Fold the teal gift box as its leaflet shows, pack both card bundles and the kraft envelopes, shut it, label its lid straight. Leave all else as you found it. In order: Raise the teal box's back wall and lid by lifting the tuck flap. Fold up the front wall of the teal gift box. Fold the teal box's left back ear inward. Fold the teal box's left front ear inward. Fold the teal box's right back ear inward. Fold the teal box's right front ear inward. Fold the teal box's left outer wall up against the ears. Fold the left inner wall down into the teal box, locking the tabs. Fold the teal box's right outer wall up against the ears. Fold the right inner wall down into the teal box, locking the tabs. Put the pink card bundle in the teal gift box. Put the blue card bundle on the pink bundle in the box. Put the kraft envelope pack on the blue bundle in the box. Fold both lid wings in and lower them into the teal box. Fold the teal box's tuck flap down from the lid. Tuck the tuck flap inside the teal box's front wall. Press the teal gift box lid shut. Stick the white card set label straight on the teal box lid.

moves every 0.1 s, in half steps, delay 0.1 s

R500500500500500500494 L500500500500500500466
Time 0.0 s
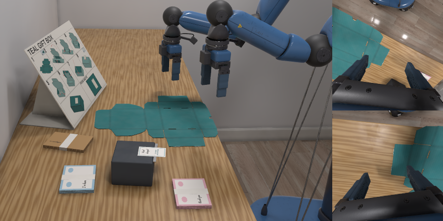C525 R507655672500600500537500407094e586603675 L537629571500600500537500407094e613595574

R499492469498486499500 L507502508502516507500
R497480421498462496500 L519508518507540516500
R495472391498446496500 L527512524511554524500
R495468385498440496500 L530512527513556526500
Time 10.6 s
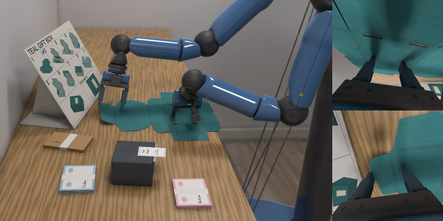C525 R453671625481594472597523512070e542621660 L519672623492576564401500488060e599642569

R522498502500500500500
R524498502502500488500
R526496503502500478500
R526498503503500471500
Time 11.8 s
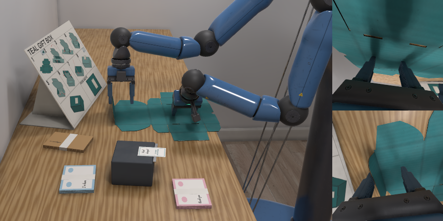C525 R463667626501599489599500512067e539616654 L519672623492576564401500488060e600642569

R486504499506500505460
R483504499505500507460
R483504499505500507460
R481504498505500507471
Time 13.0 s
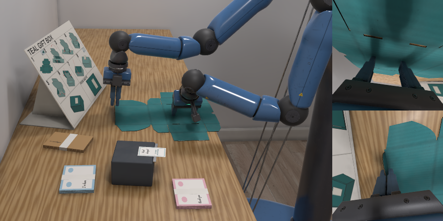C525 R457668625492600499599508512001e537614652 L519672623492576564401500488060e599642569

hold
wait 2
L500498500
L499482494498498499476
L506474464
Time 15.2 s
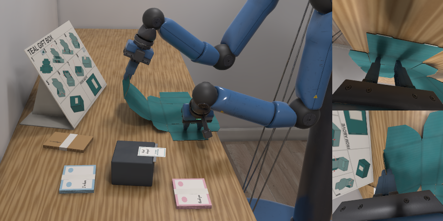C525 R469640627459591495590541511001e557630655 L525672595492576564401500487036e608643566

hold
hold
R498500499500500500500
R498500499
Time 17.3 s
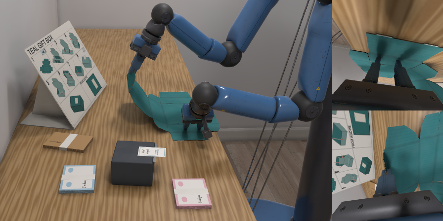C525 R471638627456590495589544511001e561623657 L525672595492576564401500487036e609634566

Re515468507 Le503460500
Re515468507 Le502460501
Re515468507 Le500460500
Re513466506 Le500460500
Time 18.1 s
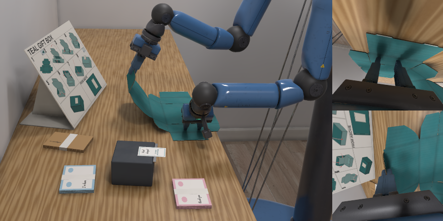C525 R471638627456590495589544511001e567609659 L525672595492576565401500488036e608616566

R498500499e506476502 Le496472499
Re503482503 Le496480499
Re503486503 Le497484500
hold
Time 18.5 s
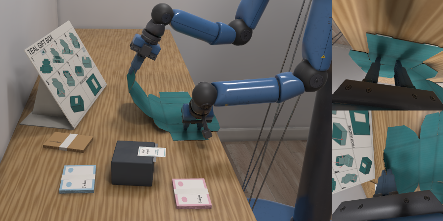C525 R471638627456590495589544511001e568604660 L525672595492576564401500488036e607611566

hold
hold
R534470502497500503500
R570442505498498506500
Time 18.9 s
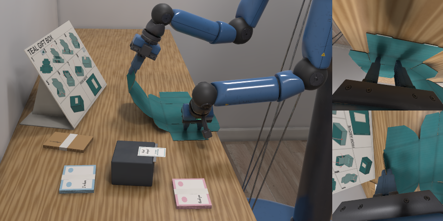C525 R472637627456590495589544511001e571605661 L525672595492576564401500488036e607611566

R592440507497498507500
R598452509497500507500
R602470510497500507500
R604484511497500510500
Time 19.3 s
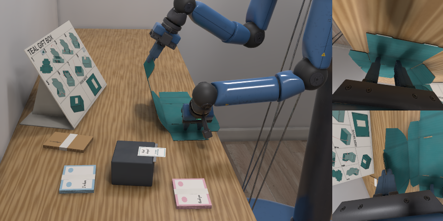C525 R492625629450586494586550511001e588610667 L525672595492576564401500487036e607611566

R606498511497500510500
R606510511495500509500
R604526511498500506500
R601540512497498503500
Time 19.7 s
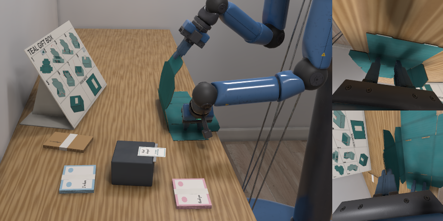C525 R516625632442581493581558510001e610610681 L525672595492576564401500487036e607611566

R597556511
R588566509
R576576504
R564582503
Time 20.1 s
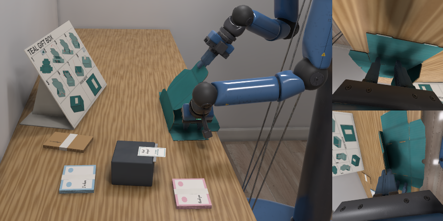C525 R536637635441581493580559510001e622604700 L525672595492576564401500487036e607611566

R548576500
R533566501
R520546498
R511528496
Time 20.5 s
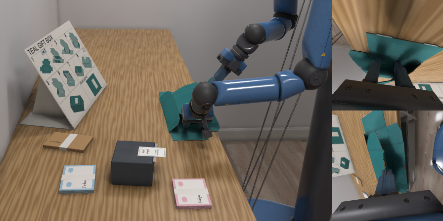C525 R546652636441581493580559510001e621601709 L525672595492576564401500487036e607611566

R504514495
R501506496
R501502496
hold
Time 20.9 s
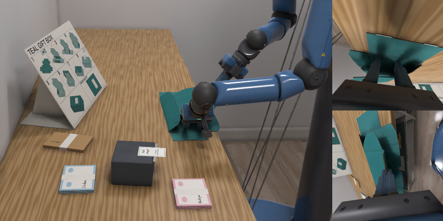C525 R547654636441581493580559510001e621601709 L525672595492576564401500488036e607611566

hold
hold
hold
hold
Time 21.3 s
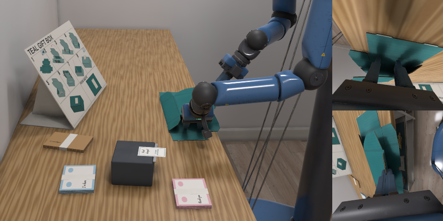C525 R547654636441581493580559510001e621601709 L525672595492576564401500488036e607611566

hold
hold
hold
hold
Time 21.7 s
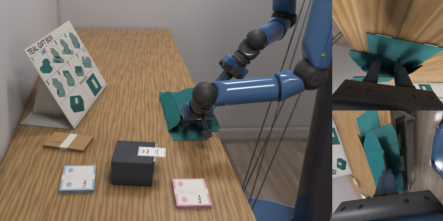C525 R547654636441581493580559510001e621601709 L525672595492576564401500488036e607611566

hold
R497494495497498500500
R478456492498498506500
R455418489496498512500
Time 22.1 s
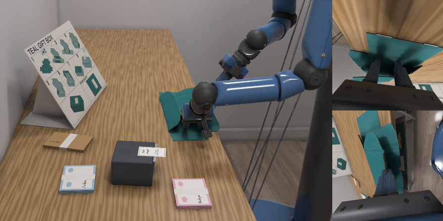C525 R547653636441580493580560510001e621601709 L525672595492576564401500488036e607611566

R436408487
R424416486499500502500
R413428484500500497500
R404440485499500494500
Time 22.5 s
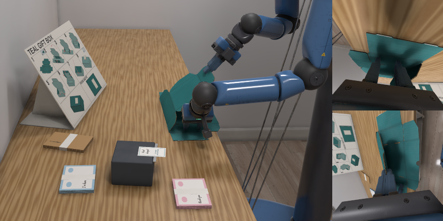C525 R533634634438578493577563510001e620606694 L525672595492576564401500487036e607611566

R397452484498500493500
R393464483
R389478482498500496500
R391490482
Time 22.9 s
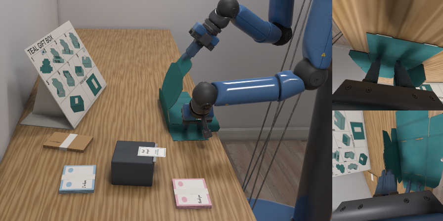C525 R515625632440580493579560510001e608611679 L525672595492576564401500487036e607611566

R406502486
R425508488498500499500
R448508491
R467506494497500500540
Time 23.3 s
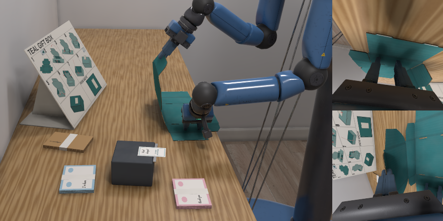C525 R494625629442581493580558510001e590610668 L525672595492576564401500487036e607611566

R483504496497500500540
R493500497497500500540
R497500497497500500540
R498502499497500500536
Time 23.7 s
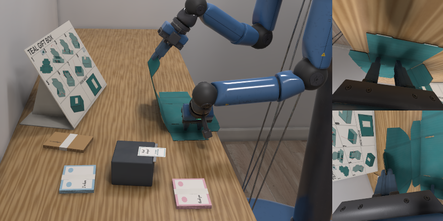C525 R491625629442581493580559510017e589610667 L525672595492576564401500487036e607611566

R497502500500500500500
R497500500
hold
hold
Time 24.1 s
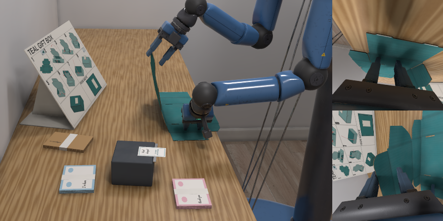C525 R491625629442581493580559510046e589610667 L525672595492576564401500487036e607611566

hold
R512456502
R532416505
R565438509
R595486512498498499534
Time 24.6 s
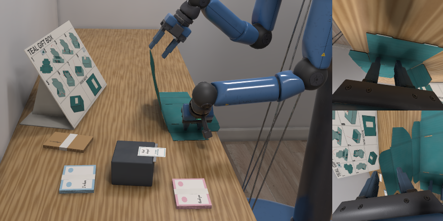C525 R496614629441581492580559510046e590610667 L525672595492576564401500487036e608611566

R602530513495496491500
R595562512490494484500 L499508507498500499524
R581586511486492476500 L490486535
R574600510484490472500 L477466566
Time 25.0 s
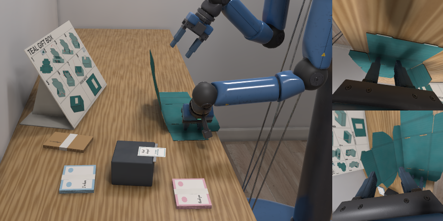C525 R518622632449585486584553510072e609611679 L525672596492576564401500487036e607611566

R570602512484490472500 L468470585
R570600515484492475500 L469490590
R564598516488494483500 L476498578
R556594514493494489500 L480500561
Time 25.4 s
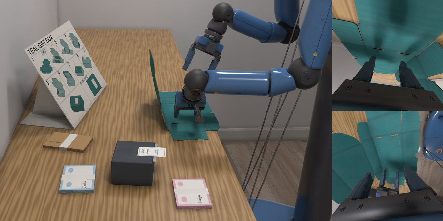C525 R533645635467590473592537510080e624607685 L519667614492577564401501487060e601611568

R535584508497496495500 L486500540
R513572503498498499500 L490500522
R502550501 L495502509
R499530502
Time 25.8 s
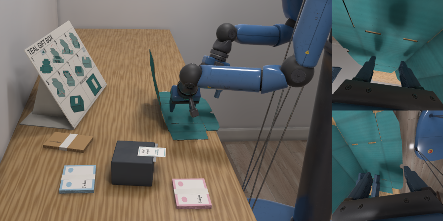C525 R539662636471591470593534512080e629606686 L516668622492577564401501487060e598610569

hold
R500502500
hold
hold
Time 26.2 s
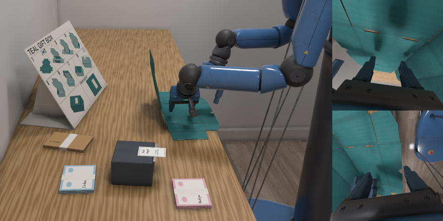C525 R539665636471591470593534512080e629606686 L516668622492576564401500487060e598610569

hold
hold
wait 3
R502520504 L502516504
R502542507 L502530507
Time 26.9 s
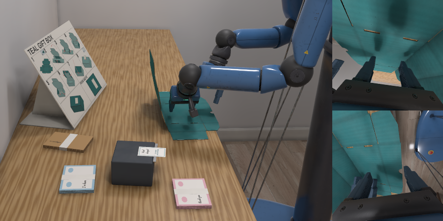C525 R539664636471591470593534512080e629606686 L516668622492576564401500487060e598610569

R501546506 L502528504
R494538501 L500518500
R484522497 L500512500
R477504497
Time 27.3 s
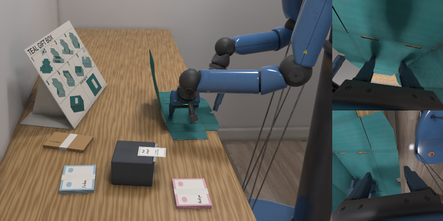C525 R539673637471591470593534512080e628606685 L516672623492576564401500487060e597610569

R477486497
R481472498501500498492
R483468499501500496500
R483472496500500490475
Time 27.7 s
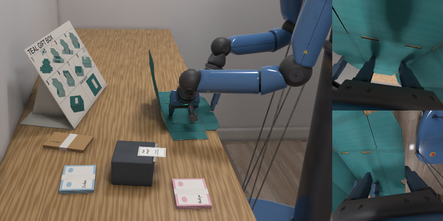C525 R535671637472591470594533512081e625607683 L516672623491576564401500487060e597610569

R481482495502500481500 L504512501
R481490498503500477460
R486492504503502477460
R493494512502502478462
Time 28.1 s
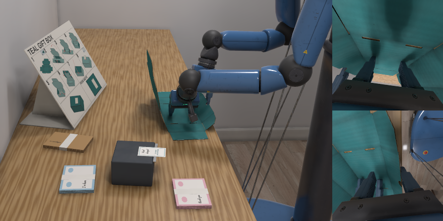C525 R532667636484595472597521513054e617609679 L516672623491576564401500487060e597610569

R497492516502500478500
R500492516502500481500
R500494510502500488500
R499498504
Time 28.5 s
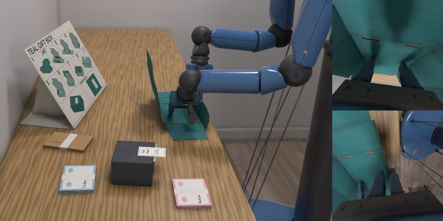C525 R532665639499596473599504513016e609611676 L516672623491576564401500487060e597610569

hold
R497500500500500500484
hold
hold
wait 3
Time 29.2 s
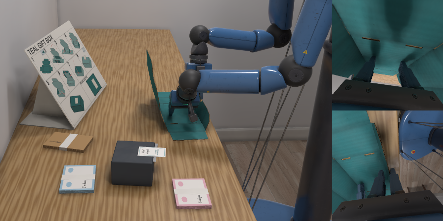C525 R532665640500596473599503513016e609611676 L516672623491576564401500487060e597610569

hold
hold
hold
hold
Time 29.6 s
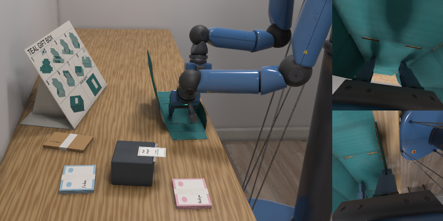C525 R531665639499596473599504513001e609611676 L516672623492576564401500487060e597610569

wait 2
L510484472501494496460
R504502501 L516462438502488491460
R506502499501502498500 L512460418507482488460
R507504498501504498500 L511476406511476483500
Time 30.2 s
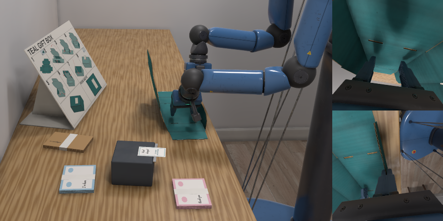C525 R532665640500596473599504513001e609611676 L518667614491575565402504481057e603611567

R503504497 L506484400511472480460
R501504496501502498500 L502486399510472478465
L500490400512468476500
L495490407513464474500
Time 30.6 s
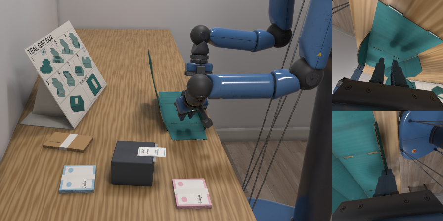C525 R532665639499596473599504511001e609611676 L519663593488571569410521463006e604611565

L483494435512460469500
L471500466513456462500
L463504486514454457500
L458504492514454457500
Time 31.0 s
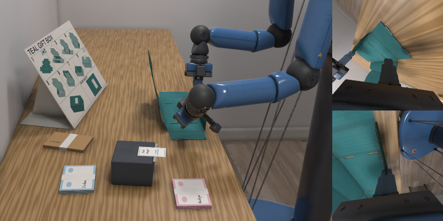C525 R532665639499596473599504511001e609611676 L515663581483568572434546441000e599610562

L458504492514454457500
L461504492513454459500
L461504494511456460500
L460506499509460463500
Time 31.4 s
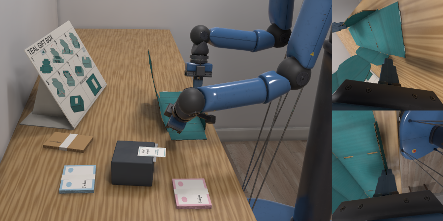C525 R532665639499596473599504511001e609611676 L507664579480567572470566431000e593609560

L460514509502470476500
L462520518496480489500
R500504500 L475518518493490497500
L484510513493496502500
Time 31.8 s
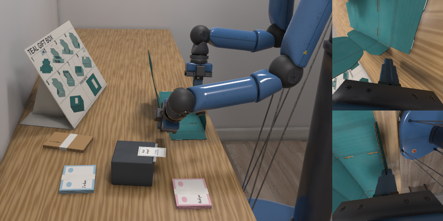C525 R532665639499596473599504511001e609611676 L498667581477569569500571429000e587608560

L492504507496498502500
hold
hold
hold
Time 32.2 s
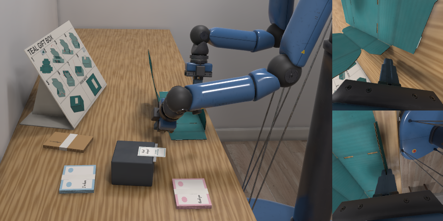C525 R532665639499596473599504511001e609611676 L496668583475571566501568427000e587608561

hold
L498500499
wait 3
L497504536
L497506564
L519504543
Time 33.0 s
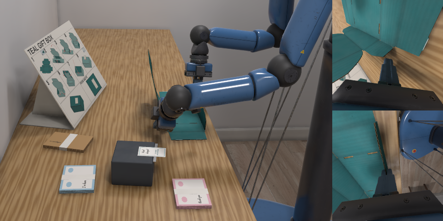C525 R532665639499596473599504511001e609611676 L496669590475571566501568427000e587608563

L541500510
L556500504
L559498516499500502500
L550492537485498506500
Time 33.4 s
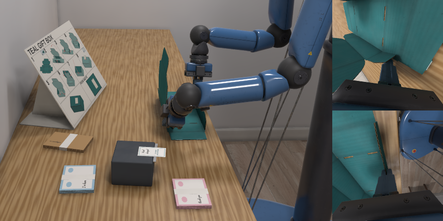C525 R532665639499596473599504511001e609611676 L506668593475571565501568427000e599610564

L534486550474494510500
L516488547476492511500
L504496534480494509500
L497500529484494507500
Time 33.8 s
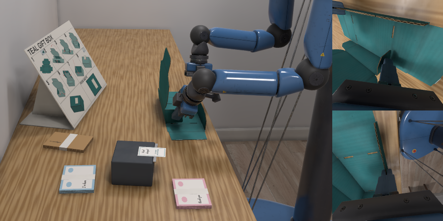C525 R532665639499596473599504511001e609611676 L511666602466580550500553415000e610611566

L497504529484494507500
L494516533479496504500
L487526538476496501500
L475520534476494498500
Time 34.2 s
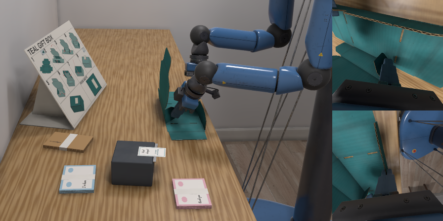C525 R532665639499596473599504511001e609611676 L510670609462585536502540408000e609611567

L471510523476494498500
L478504511486498499500
L493502502496500499500
hold
